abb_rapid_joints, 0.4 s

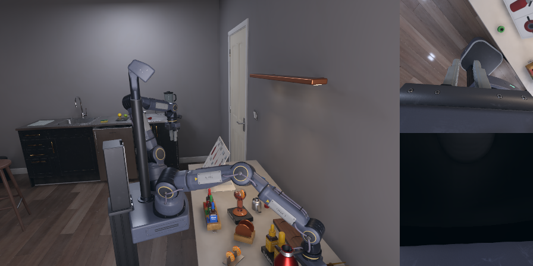R joints 32 65 -45 46 31 62 122, 460 -644 15, 0 0 -100, 3 100 0, 28. L joints 33 -17 1 111 -17 75 0, 241 409 328, 1 0 -100, 50 -87 0, 25. Torso joints 576. Base. Camera -149 -1201 808, 33 91 -26, 94 -35 -4
T_ROB_R: MoveAbsJ [32.1,65.4,-45.1,45.8,30.5,62.4,122.2], vmax, fine, tool0;
T_ROB_R: g_MoveTo 27.8;
T_ROB_L: MoveAbsJ [33.3,-17.4,0.7,111.2,-16.8,75.4,-0.2], vmax, fine, tool0;
T_ROB_L: g_MoveTo 25.0;
Set_torso [575.7];
Set_base [0.0,0.0,0.0];

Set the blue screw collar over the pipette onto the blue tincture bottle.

T_ROB_R: MoveAbsJ [29.2,59.1,-46.5,48.5,28.6,66.4,122.3], vmax, fine, tool0;
T_ROB_R: g_MoveTo 0.0;
Set_base [0.0,-0.1,0.0];
